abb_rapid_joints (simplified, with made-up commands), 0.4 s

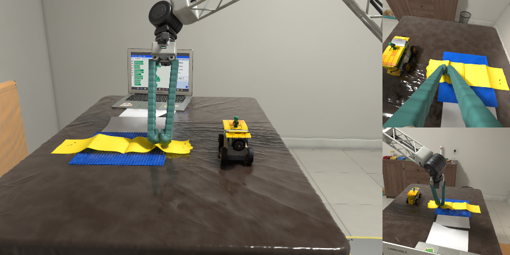R joints 16 41 74 35 78 63, 1010 -29 33, 0 58 -82, 100 0 0, 3. Torso joints 169. Camera 884 867 368, 3 -95 -32, -100 -4 1
MoveAbsJ [15.6,41.2,73.7,34.5,78.3,62.9], v10, fine, tool0;
g_MoveTo 2.7;
Set_torso [169.5];

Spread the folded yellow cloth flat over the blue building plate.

MoveAbsJ [15.6,41.3,74.0,34.5,78.0,62.7], v10, fine, tool0;
g_MoveTo 44.5;
